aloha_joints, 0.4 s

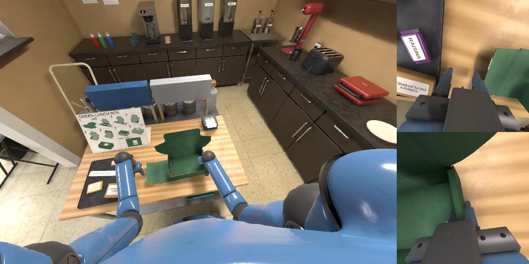R joints -14 0 87 -5 -67 14, 502 -131 20, 37 1 -93, 2 -100 0, 14. L joints 14 9 82 0 -92 -13, 481 315 41, 0 0 -100, 2 -100 0, 47. Torso joints 798. Base. Camera 99 -14 897, 60 -12 -79, -19 -98 0
[0.242, 0.165, 1.437, 0.003, -1.602, -0.223, 0.50, -0.237, 0.000, 1.523, -0.085, -1.161, 0.236, 0.14, 0.798, 0.000, 0.000, 0.000]

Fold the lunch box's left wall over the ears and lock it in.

[0.221, 0.167, 1.388, 0.000, -1.565, -0.193, 0.50, -0.239, 0.001, 1.483, -0.092, -1.115, 0.244, 0.06, 0.797, 0.000, 0.000, 0.000]
